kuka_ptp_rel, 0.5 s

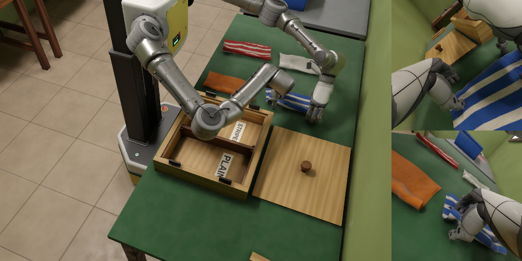R joints 58 42 -60 107 84 -60 -21, 592 -28 17, 1 0 -100, 1 100 0, 54, tips 13 16 134, 25 86 135, 7 86 135, -11 87 131. L joints 77 18 -65 50 106 -62 -54, 750 -46 17, 0 -1 -100, 1 100 -1, 52, tips 13 -17 134, 25 -85 135, 6 -85 135, -11 -85 131. Torso joints 627. Base. Camera 622 -1118 1064, -22 59 -77, 93 36 1

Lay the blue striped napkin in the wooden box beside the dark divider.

R: PTP_REL {A1 0.06, A2 0.53, A3 0.38, A4 -0.23, A5 1.52, A6 -0.59, A7 -1.27}
R: GRIP(55.8)
L: PTP_REL {A1 0.17, A2 0.43, A3 -0.29, A4 0.91, A5 -0.37, A6 -0.03, A7 0.58}
